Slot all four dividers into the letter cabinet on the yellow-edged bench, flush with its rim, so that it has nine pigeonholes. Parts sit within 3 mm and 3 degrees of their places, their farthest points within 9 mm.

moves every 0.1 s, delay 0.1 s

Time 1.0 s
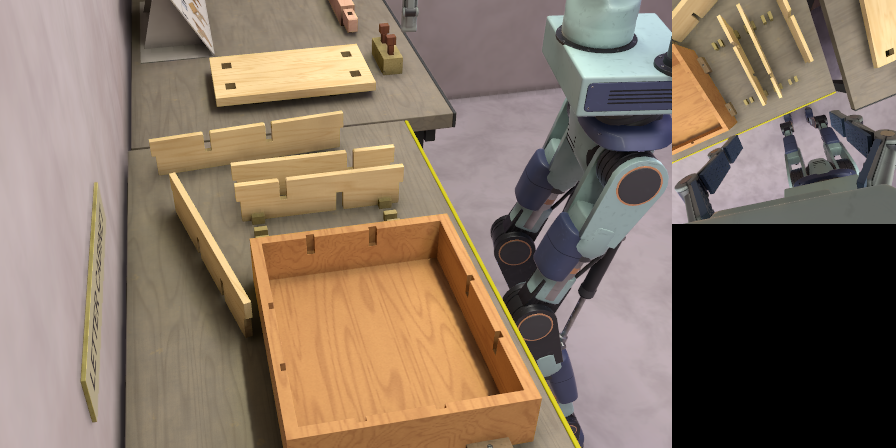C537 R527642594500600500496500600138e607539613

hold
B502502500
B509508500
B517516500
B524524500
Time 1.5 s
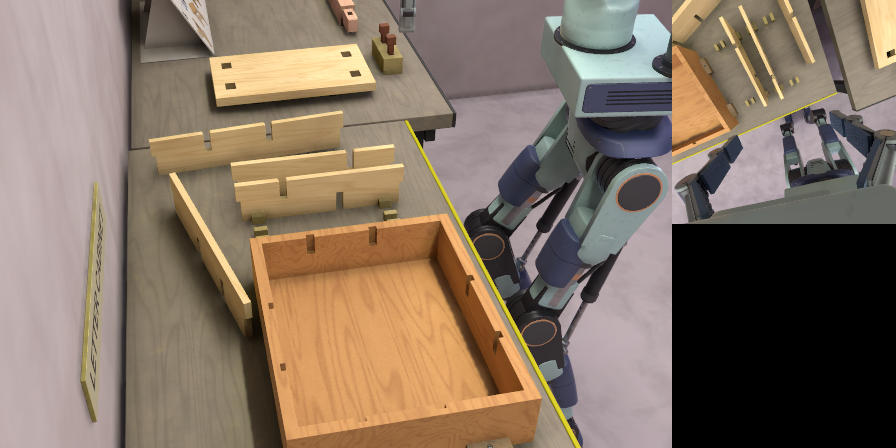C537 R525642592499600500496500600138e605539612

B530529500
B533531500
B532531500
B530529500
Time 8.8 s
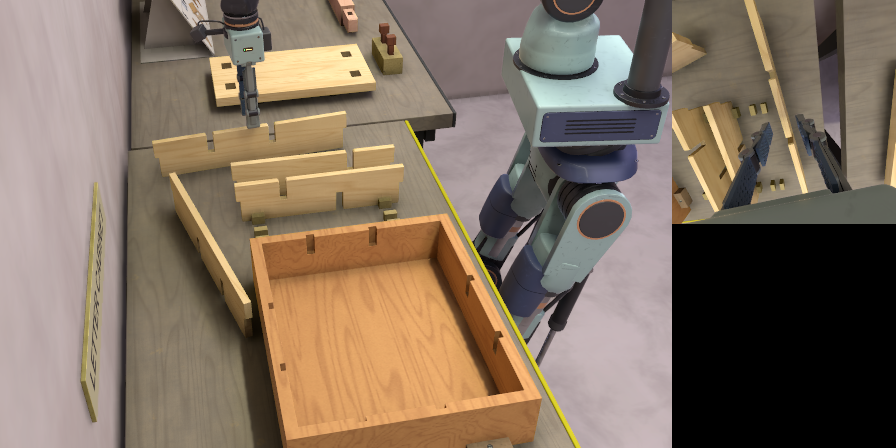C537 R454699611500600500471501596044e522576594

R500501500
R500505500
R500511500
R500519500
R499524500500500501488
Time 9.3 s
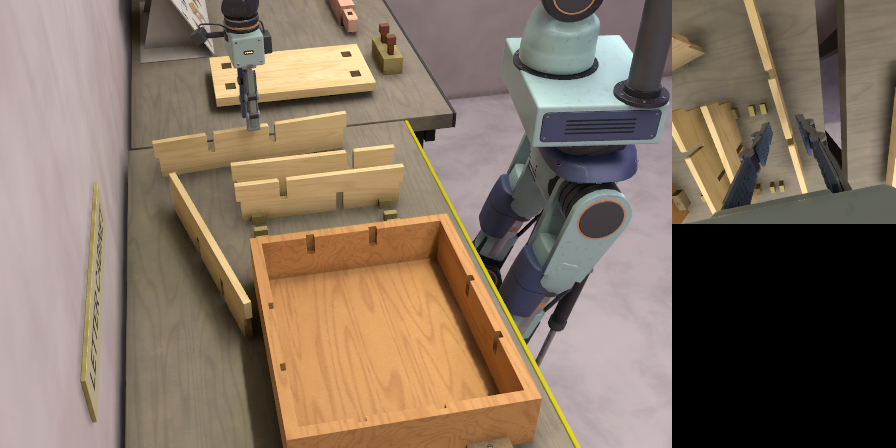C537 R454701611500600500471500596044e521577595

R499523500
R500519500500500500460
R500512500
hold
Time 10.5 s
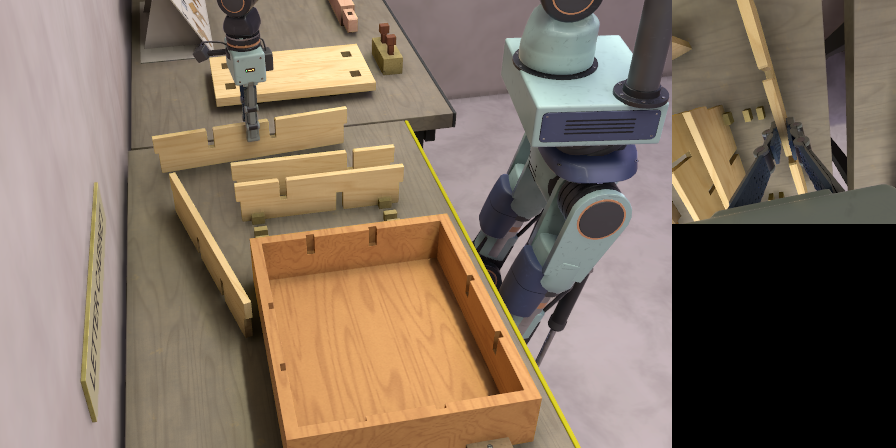C537 R454707610500600500471500596011e520580595

R514454473500491500500
R518461463500488500500
R522470456500486499500
R525483452500485499500
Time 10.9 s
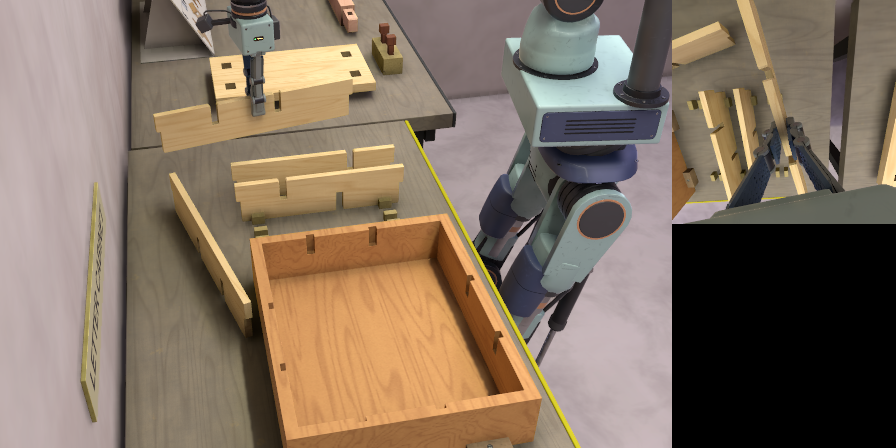C537 R461686597499600500457500590011e533563588

R526493449500484499500
R526498449500484500500
R526499449500484500500e516491480
R526499449500484499500e514493480
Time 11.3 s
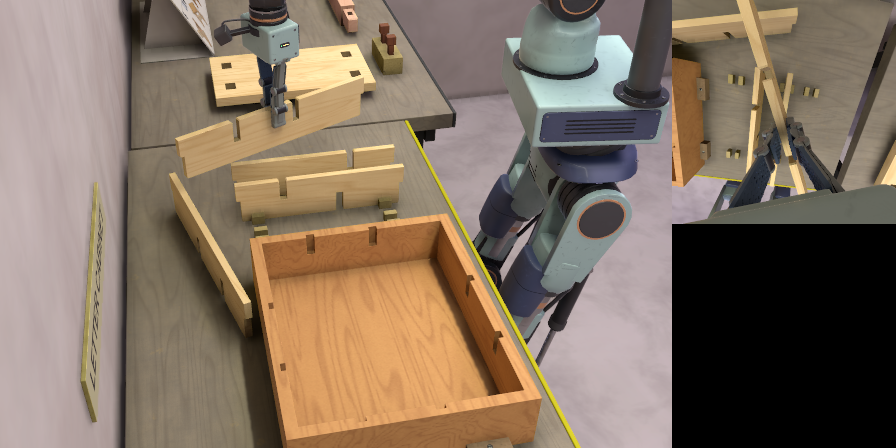C537 R470683578499600500439499579011e539558582

R526500449500484499500e512495482
R526500449499484500500
R527499448499484500500
R526499449500484499500
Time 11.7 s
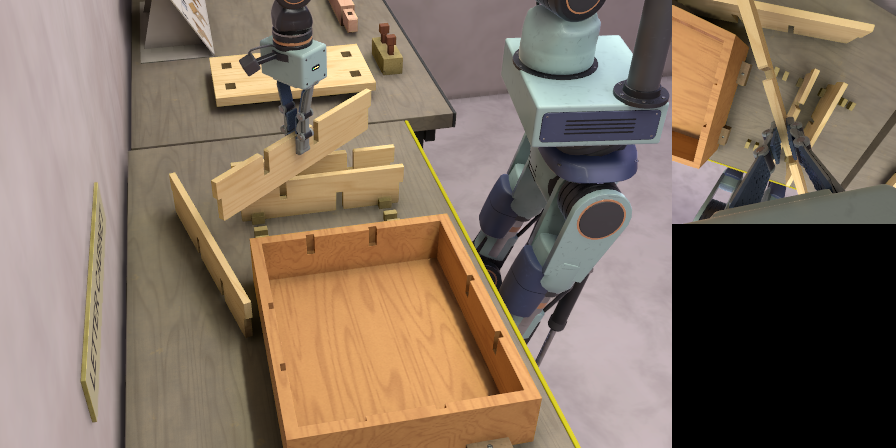C537 R482684555499600500421499562011e546555574

R526500448500484499500
R525500449499484500500
R526499449499484500500
R526499449500484500500
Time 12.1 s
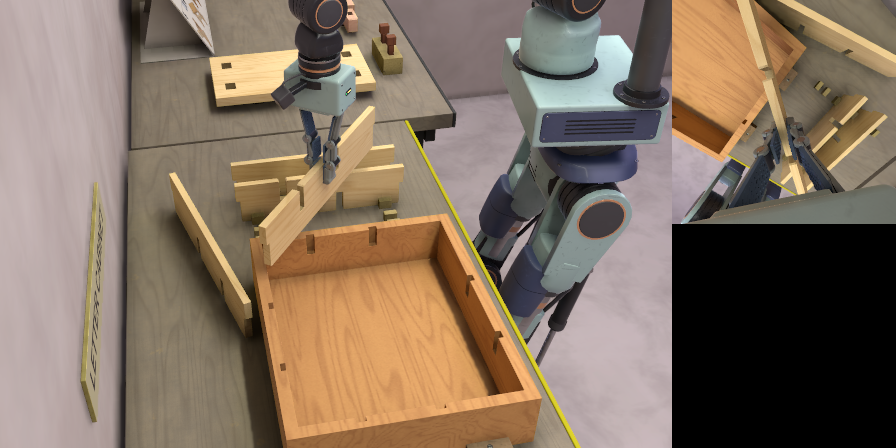C537 R494683529500600500407500538011e550555564

R526500448500484500500
R526500449499484499500
R527499448499483499500
R525499450499484499500
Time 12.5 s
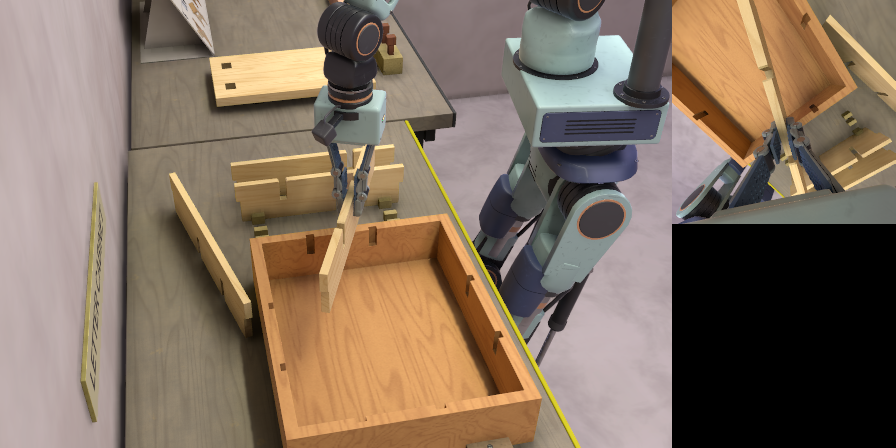C537 R506684506501600500401500514011e552558555

R525500450499485498500
R525501451500485497500
R523503455500485497500
R517505466499489498500e501515480
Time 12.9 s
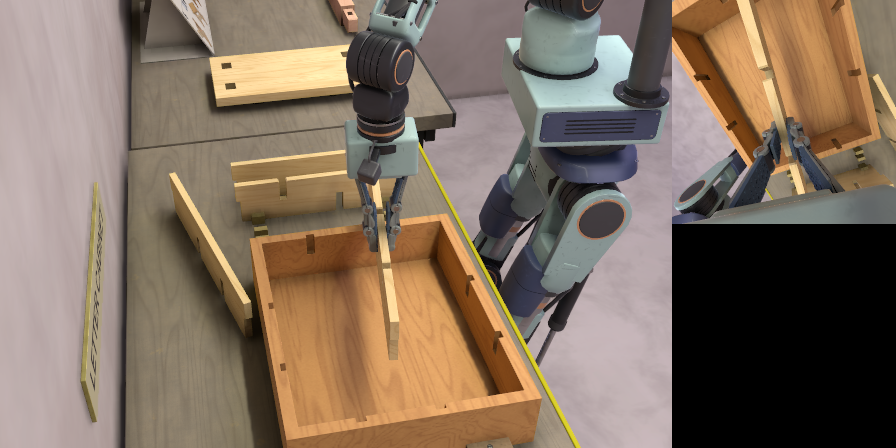C537 R515684487503600501400503492011e552563547

R512506478499493498500
R506504490500497498500
R502502497
R500500499
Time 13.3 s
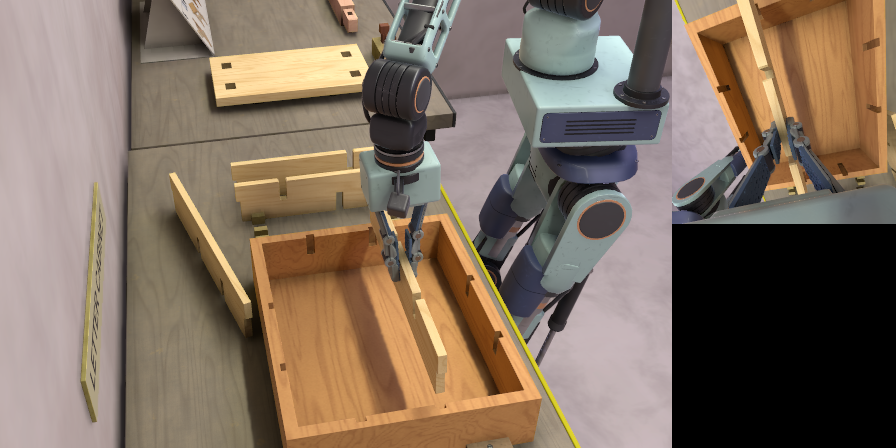C537 R521686476506600502402507480011e552569540

hold
hold
R500500500497500499500
R501501500495500499500
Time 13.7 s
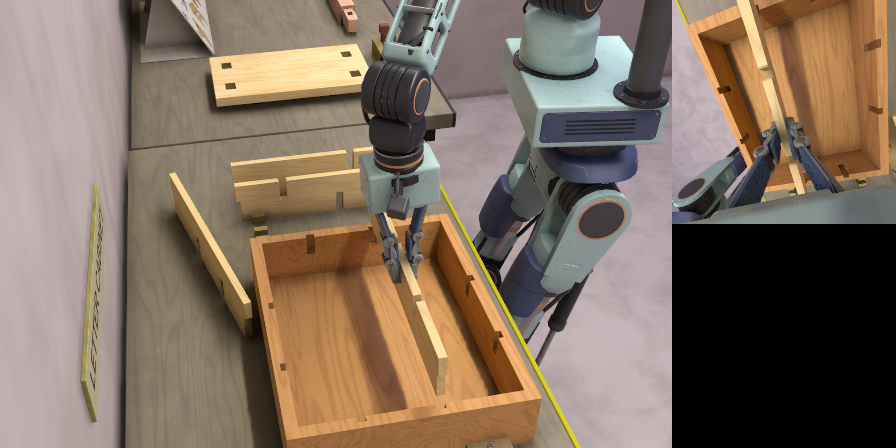C537 R521687476507600501402507481011e552569540

R500504501
R500508501
R500512502
R500513504
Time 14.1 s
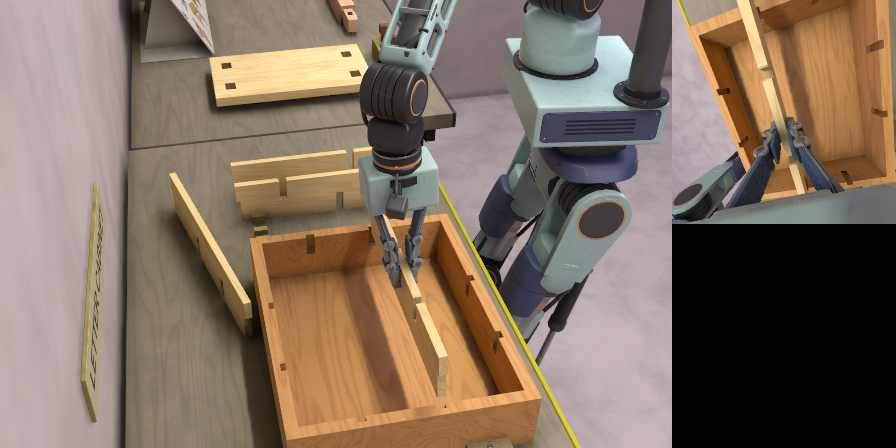C537 R521690476507600497402507480011e550569542

R499513502501500500500
R499516501503500500500
R499519500504500501500
R500520500503500501500
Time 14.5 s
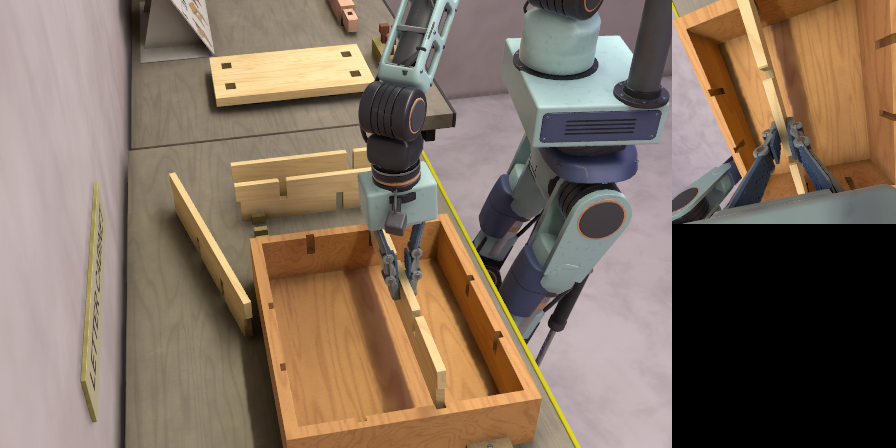C537 R521695476508600499402507481011e549572540

R500514500
hold
hold
hold
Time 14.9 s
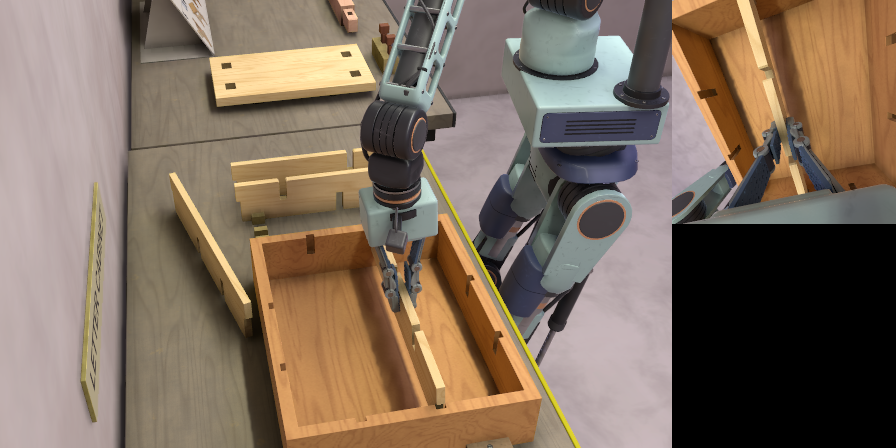C537 R521700476507600500402507481011e548576537

R500502501
R500505501
R500511501500500502500
R501517500500500504500
R501520501499500505500
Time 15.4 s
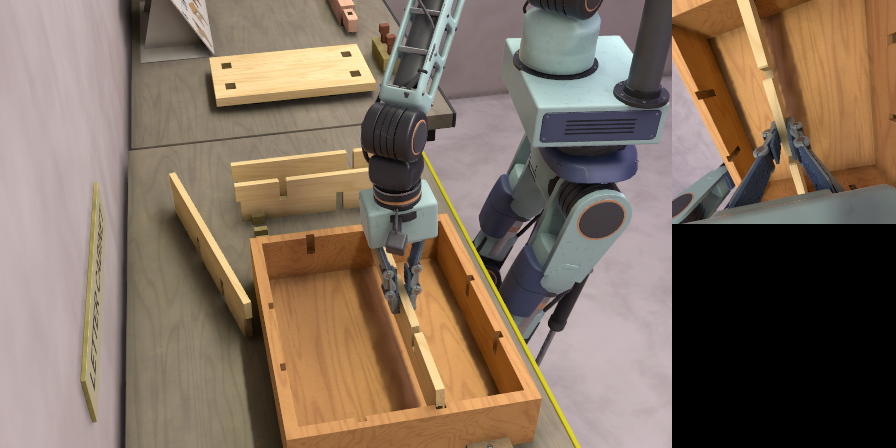C537 R521702476506600500402506481011e548576536

R500521500499500504500
R500518500499500503500
R500516500
R500511501
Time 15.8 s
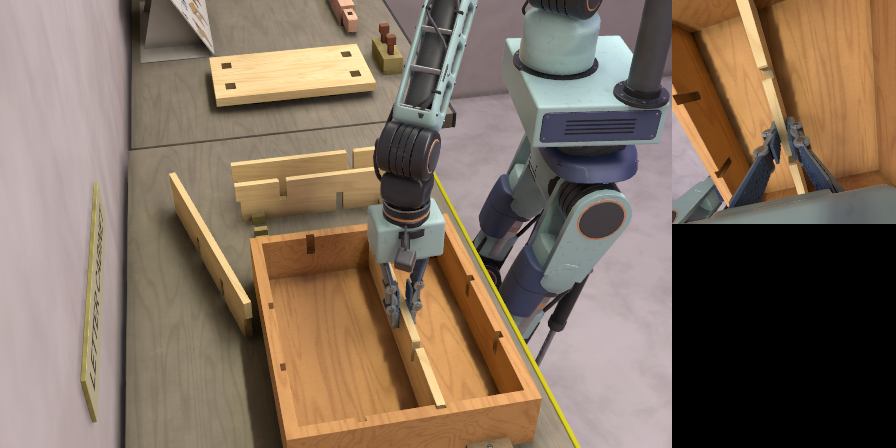C537 R522709476500600499402500481011e550578533

hold
hold
R500506501500500500533
R500503500
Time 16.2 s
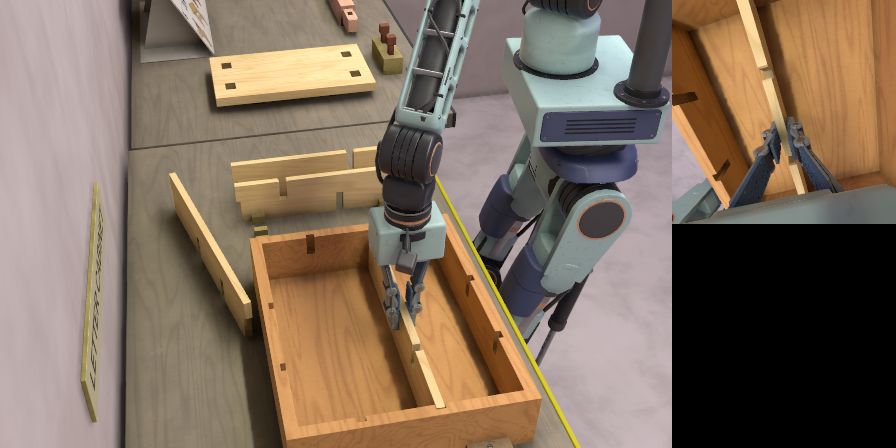C537 R522710476500600499402499481011e550578533

R500500499
R500495500
R499493503
R498490507
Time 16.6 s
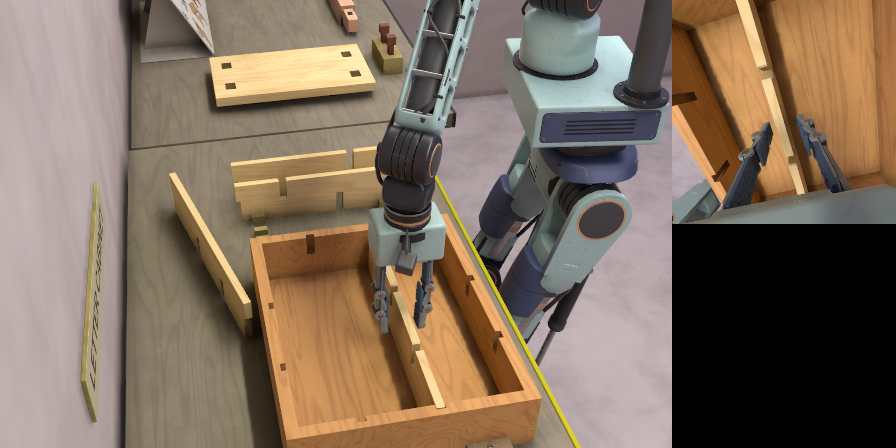C537 R522709476500600499402499481044e550578533

R494479518
R490468529500501500500
R487468538500504500500
R486474545500509500500
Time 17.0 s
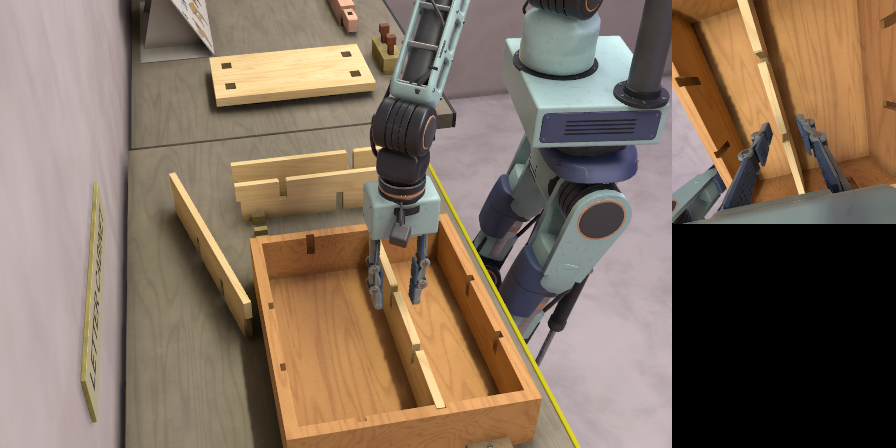C537 R519701483499600499402499481044e551570540

R484485549500517499500
R482493553501524499500
R482499553501529500500
R482500553501532500500
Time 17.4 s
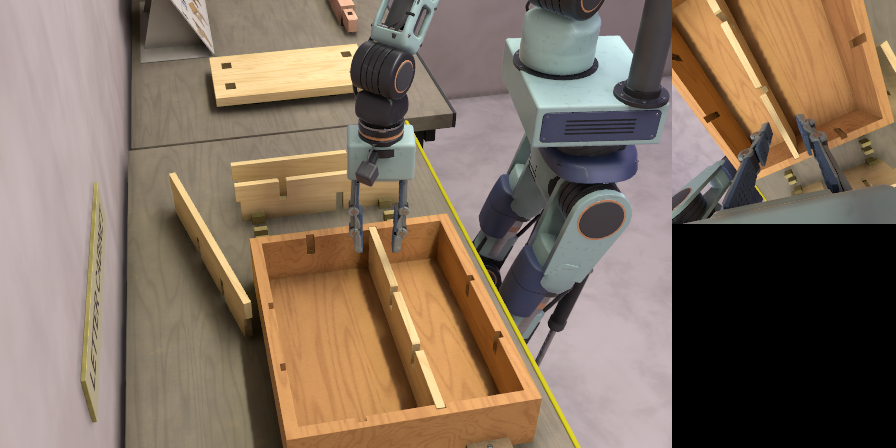C537 R511693507499600499401499511044e552559555

R482500553500532500500
R482500552500532500500
R483500552501532500500
R483500552501532499500e498496511
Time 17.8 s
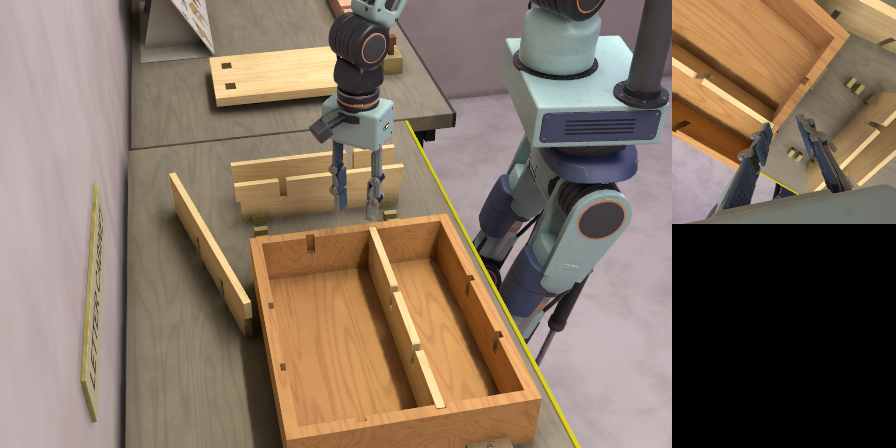C537 R503693531499600499418499557044e551555563

R482500552500532500500
R481501553500532500500
R483504551501530499500
R485508544501527499500
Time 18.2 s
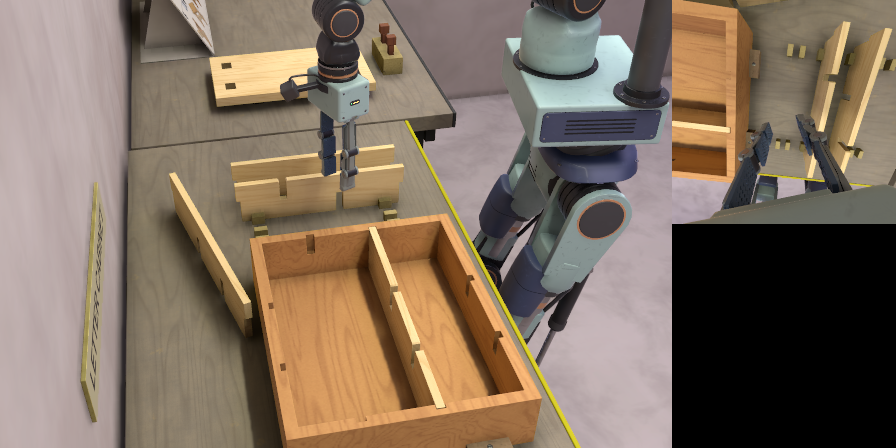C537 R496694554499600499454500589044e548555569

R489511533501521500500
R493512522500513500500
R497510511500506500500
R498505503
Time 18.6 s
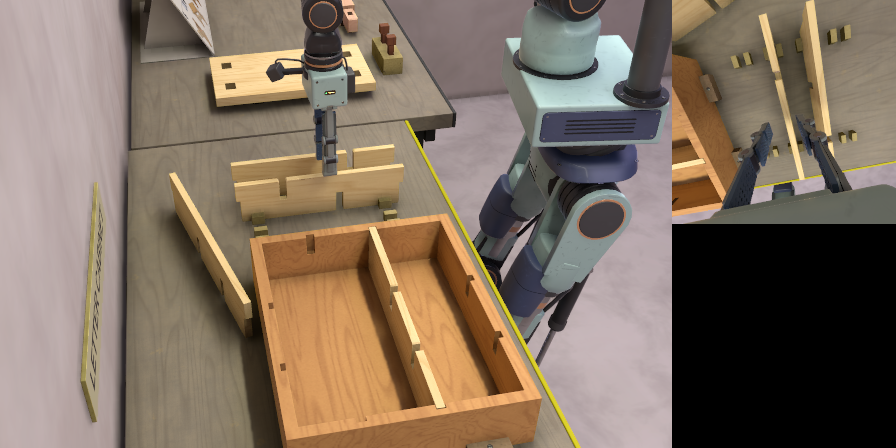C537 R492698566500600499478501598044e544557572

R500502500
R500501500501500500500
hold
R500500499
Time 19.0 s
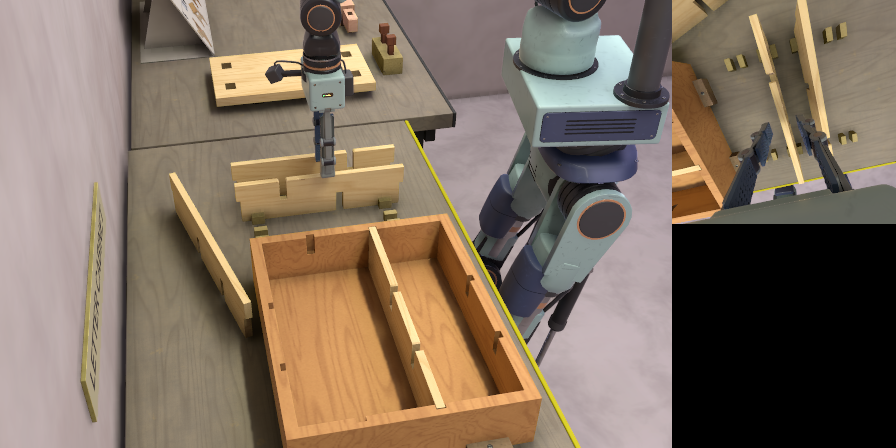C537 R492699567500600500480500598044e543558572

hold
hold
R500504500
R500510500
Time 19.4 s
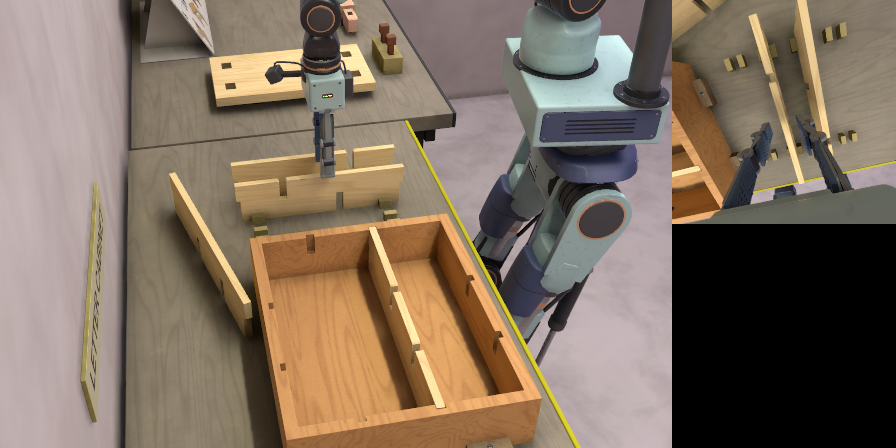C537 R491699567500600500480500598044e543558571

R500518500
R499523500500500500488
R499523500
R500519500500500501460
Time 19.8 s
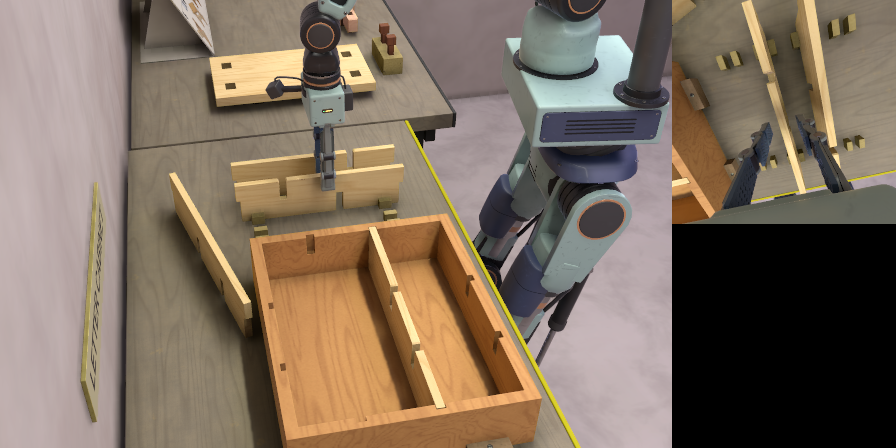C537 R491709567501600500480500598037e537563570

R500511500499500501463
R500505500
R500502500500500500500
hold
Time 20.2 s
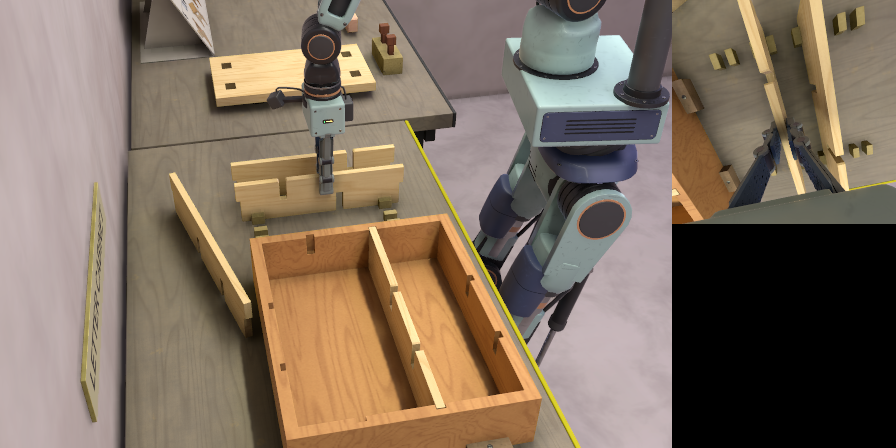C537 R491711567500600500480500598011e535565570

hold
R500497500
R500491500
R501475497
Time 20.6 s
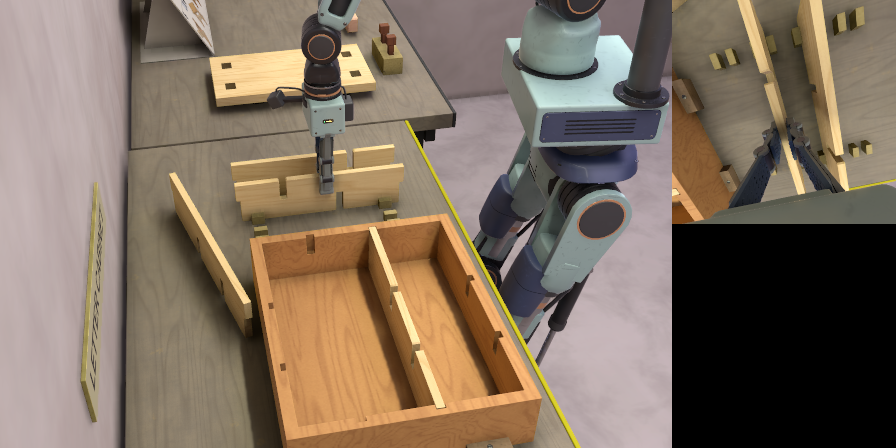C537 R491710567500600500480500598011e536564570

R502461492
R505454482
R508454472
R511460461
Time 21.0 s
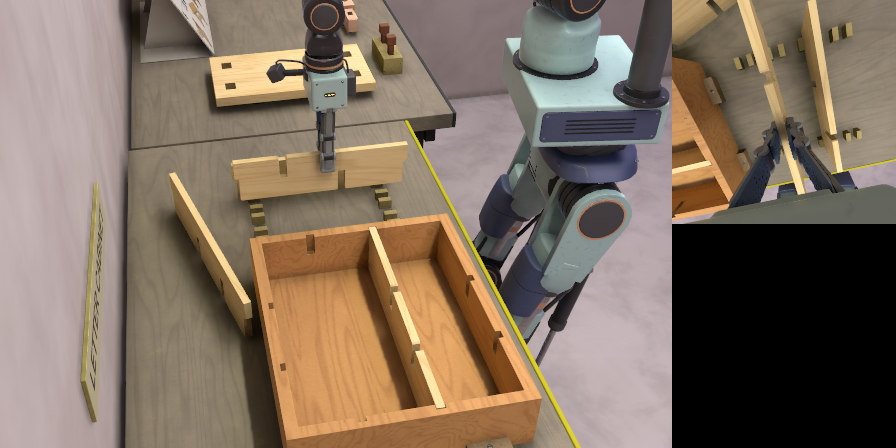C537 R493692560500600500480500598011e549554569

R513469454
R514483450
R514492445
R515498444
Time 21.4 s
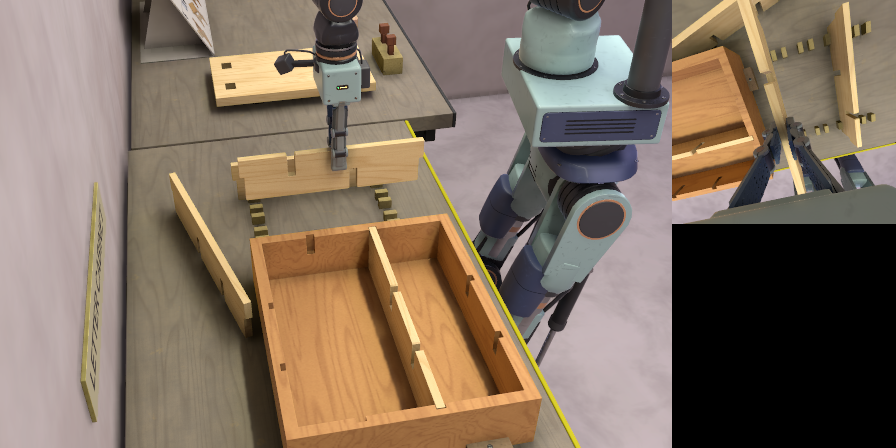C537 R499683538500600500480500598011e558552563

R515500444
R515500445
R515500445e508510473
R516500444501500500500
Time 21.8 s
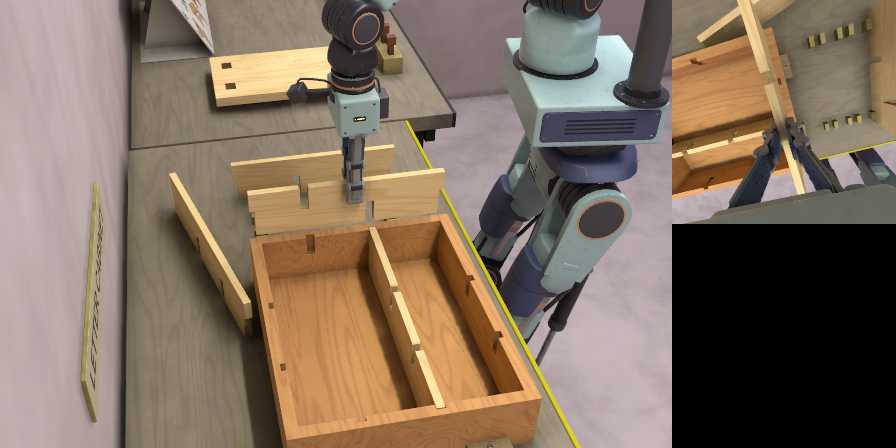C537 R505683517500600500480500598011e560554555

R515500446501500501500
R514501448501500501500
R513503451501500501500
R510505463501500501500
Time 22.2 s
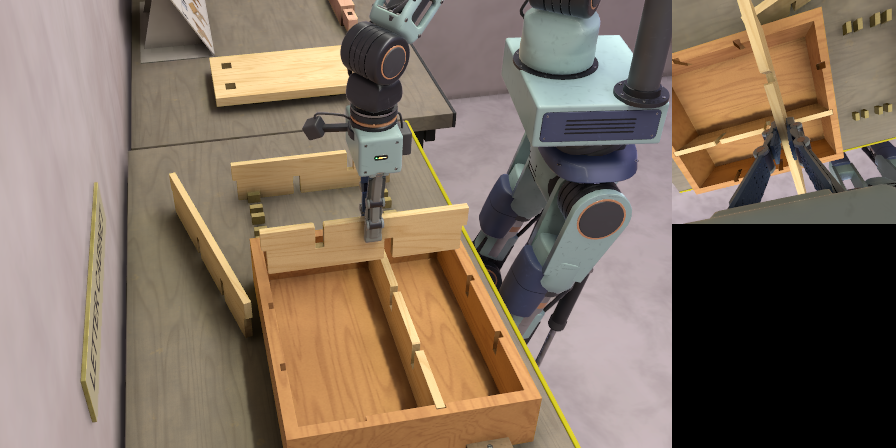C537 R512684490499600504481496598011e563563539

R506506477501500501500
R503504489
R501502497500500500500
R500500499
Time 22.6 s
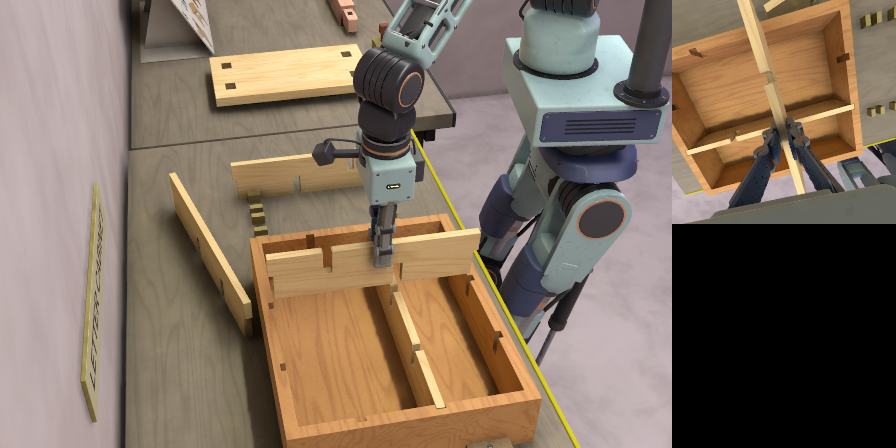C537 R514686484499600505481495598011e564566535

hold
hold
hold
R499504502
R499509503
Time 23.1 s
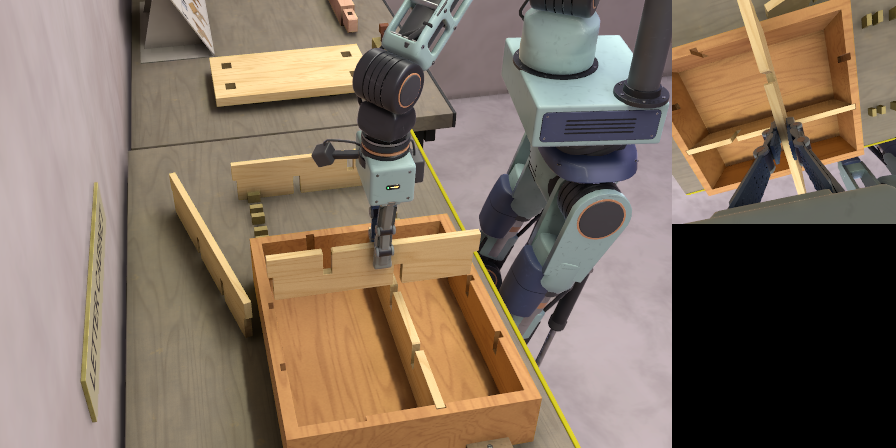C537 R514686484499600505481495598011e564567534

R500512502
R500512501
R500515500
R500520500
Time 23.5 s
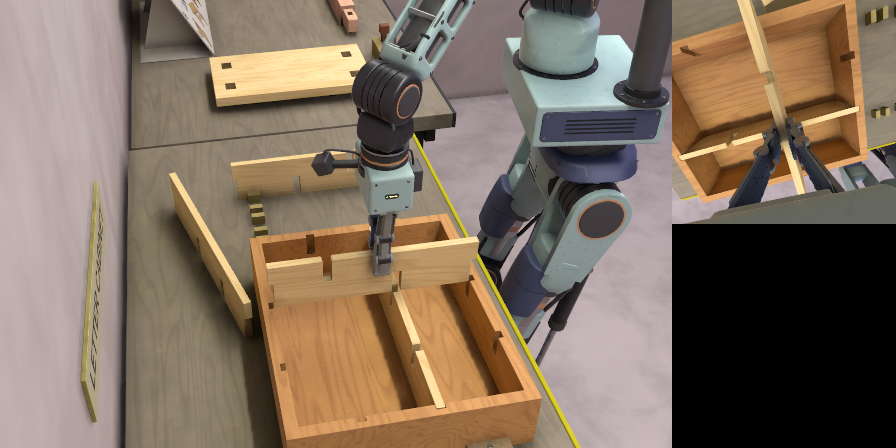C537 R513691485499600505481495598011e562569533

R500524500
R500524500
R500522500498499499500
R500519501496499499500
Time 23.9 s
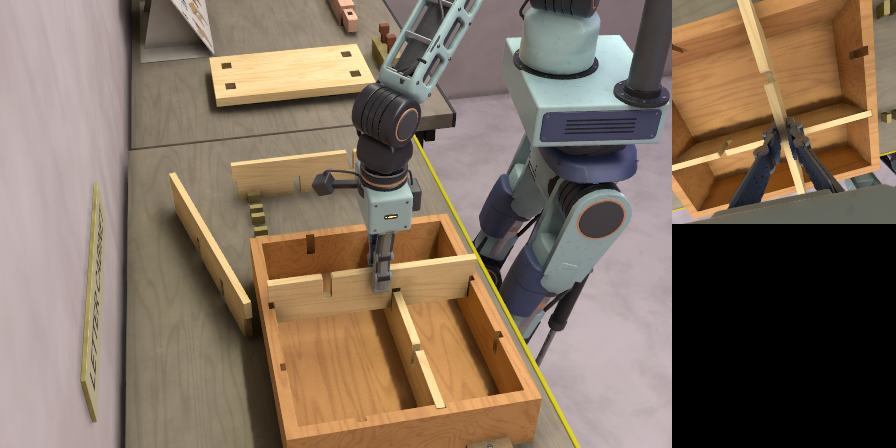C537 R513701484499600505481495598011e560574530

R500519502496500499500
R500518501497500499500
R500516501498500500500
R500513501
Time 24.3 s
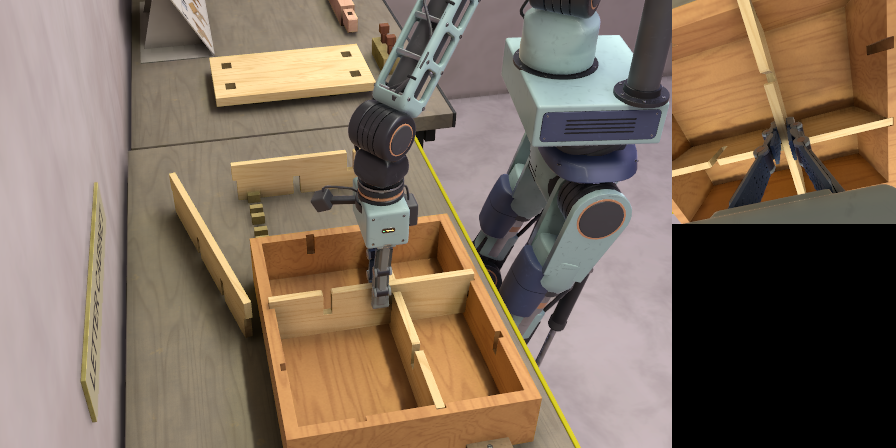C537 R513707485500600499480501598011e556575531

R501509501
hold
hold
R500504501500500500533
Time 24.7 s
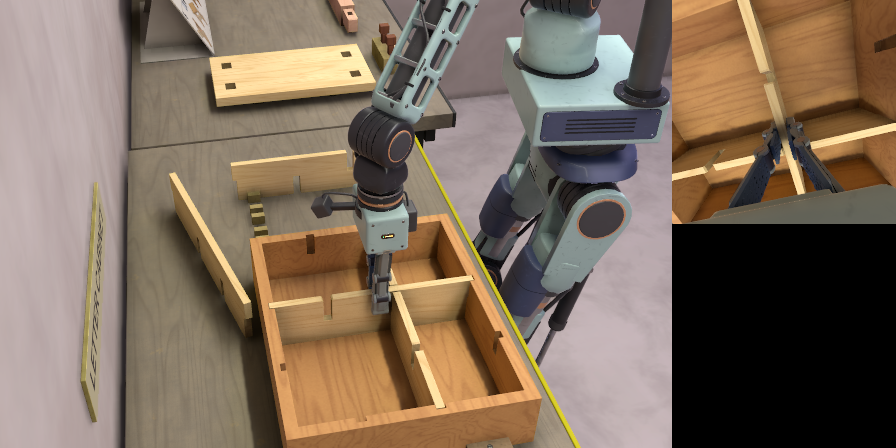C537 R513709485500600498480502598011e555576530

R500502501
R500501500
R500497499
R500492500
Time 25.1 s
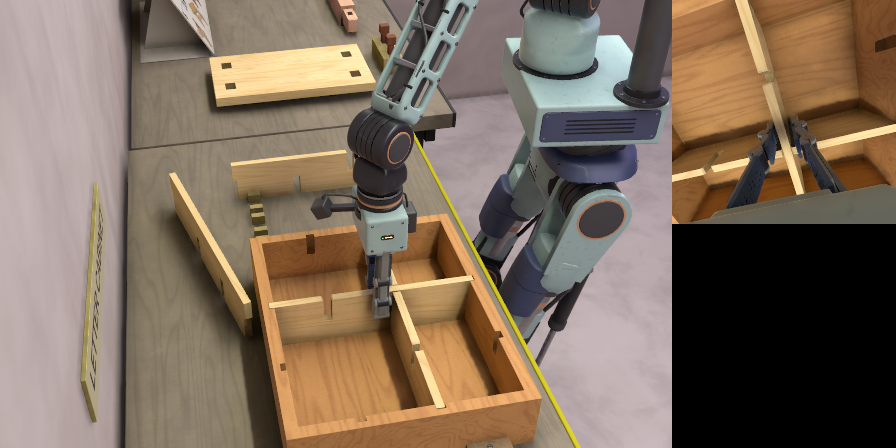C537 R513710485501600498480502598037e555576530

R500488501
R500476503
R498466508
R494468520
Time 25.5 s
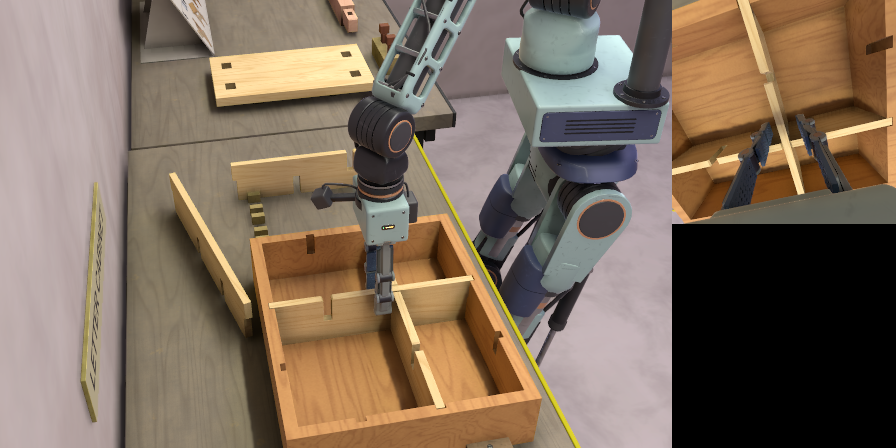C537 R513704486500600498480502598044e557573533

R489477534
R485488545
R483495552
R483499555
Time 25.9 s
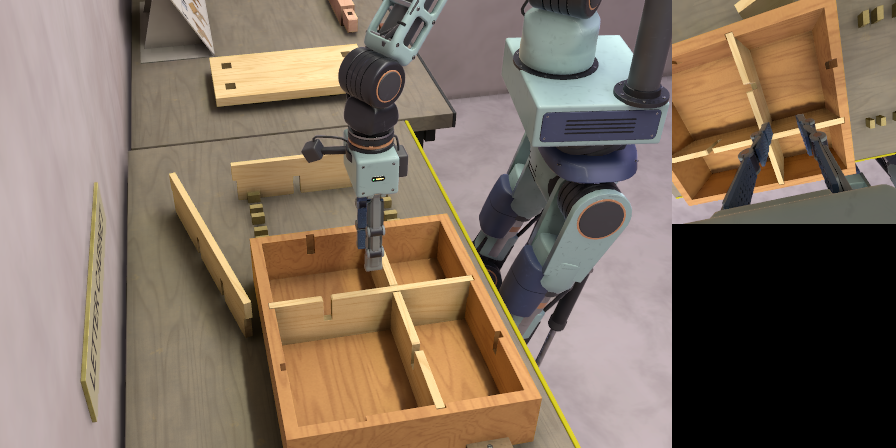C537 R509693499500600498480502598044e557563543

R483500554
R483501556
R483500555e492493522
R482500556
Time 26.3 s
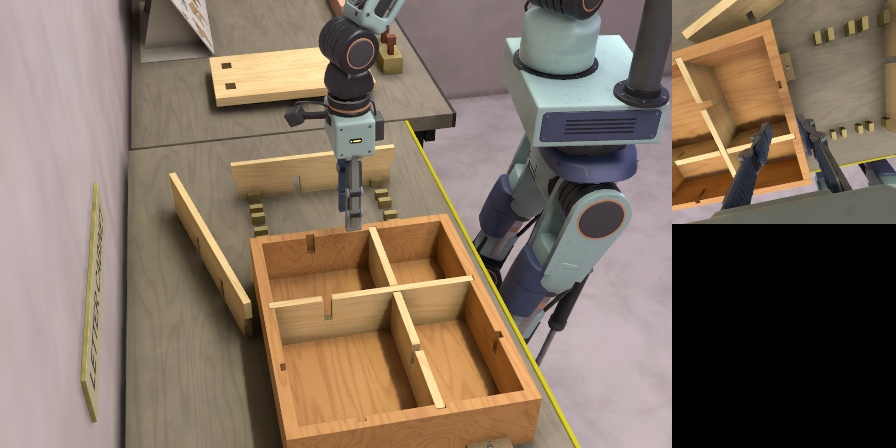C537 R502693523500600498480502598044e553558555

R482500556
R482500556
R483500554
R483500555
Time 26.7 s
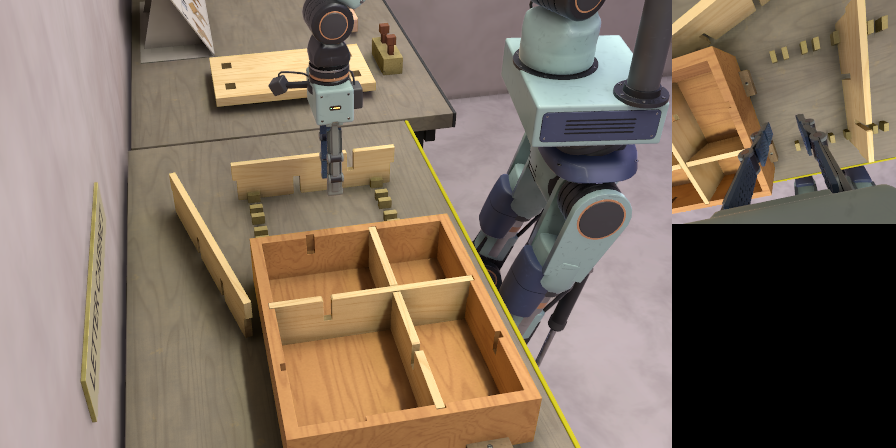C537 R493693551500600498480502598044e547556569

R483501554501500500500
R483504553
R484507549
R488510538
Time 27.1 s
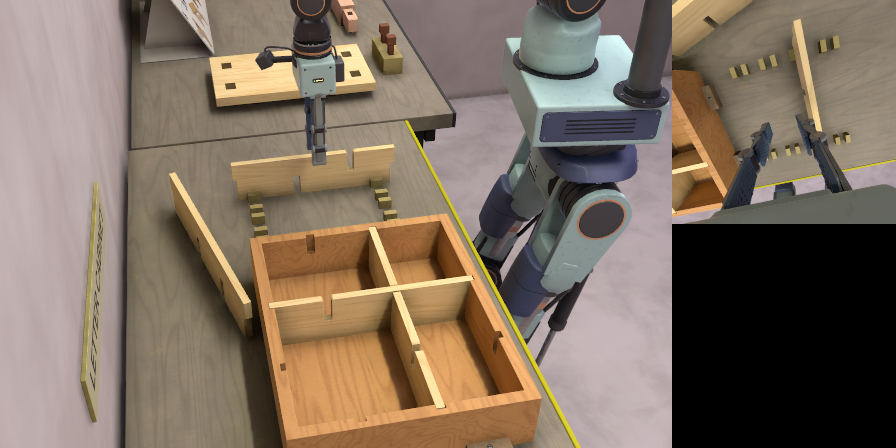C537 R486694574500600498480502598044e541557579

R493512525502500501500
R496510512
R498506503
hold
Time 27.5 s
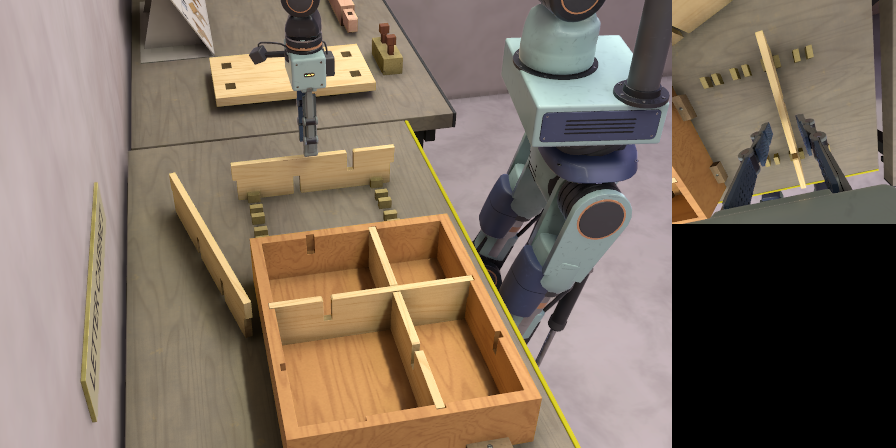C537 R483698584500600500480500598044e538559581

R500500500500500500500
hold
R500500500
R500501499
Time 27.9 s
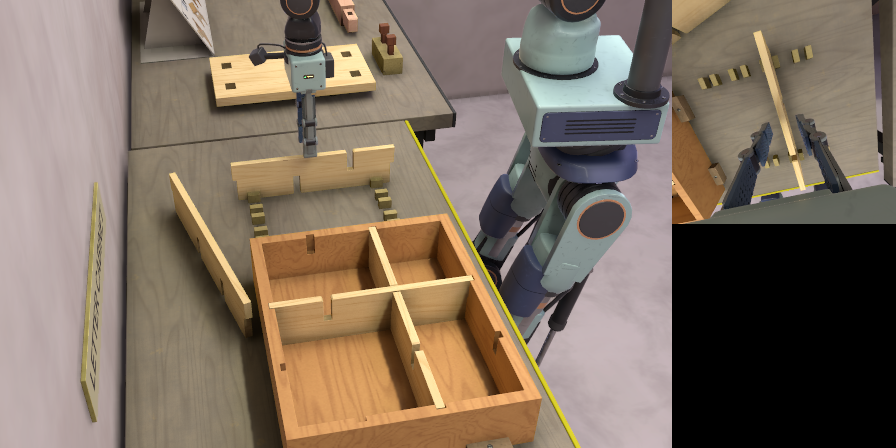C537 R483699584500600500480500598044e538559581

R500505499
R500511499
R500519500
R500523500500500500488
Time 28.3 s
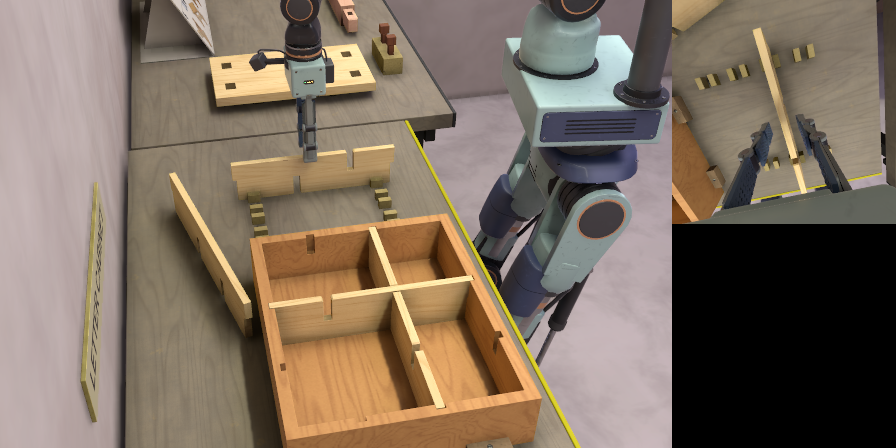C537 R483704583500600500480500598044e535562581

R500523500
R500519499500500500460
R501512499500500500463
R500505500
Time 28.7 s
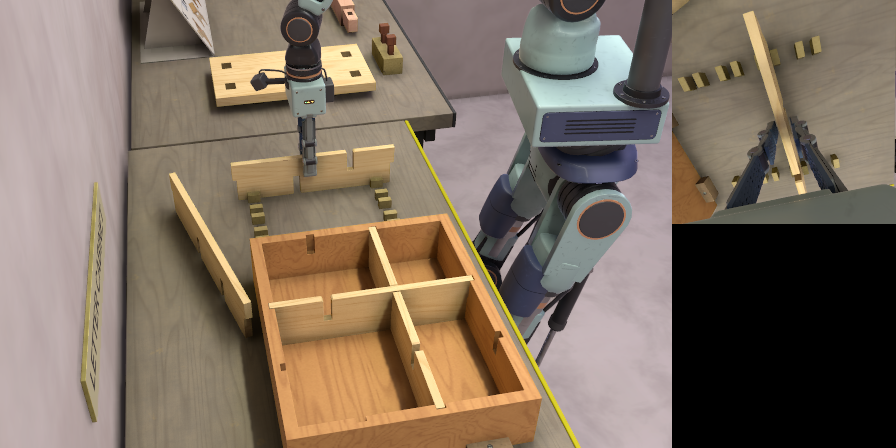C537 R483712583500600500480500598011e530567581

hold
hold
R500497500
R501491500
